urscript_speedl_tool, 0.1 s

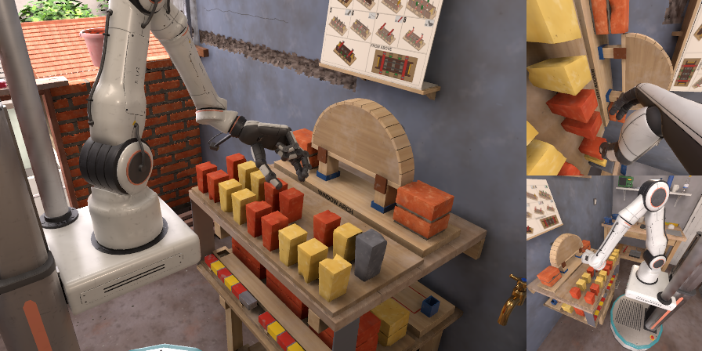R 73 560 1054, 47 62 -63, 81 -1 59, 68, tips 22 22 177, 34 111 178, 9 111 178, -14 57 94, -31 56 84. Base. Camera 709, 0 46 89, 100 1 0

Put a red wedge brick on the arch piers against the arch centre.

speedl(in_tool([0.022, -0.001, 0.018, 0.00, 0.00, 0.00]), a=5)
rq_move(129)
set_thumb([0.000, 0.000, 0.000])
set_index([0.000, 0.000, 0.000])
set_middle([0.000, 0.000, 0.000])
set_ring([0.000, 0.000, 0.000])
set_little([0.000, 0.000, 0.000])
set_base([0.000, 0.000, 0.00])
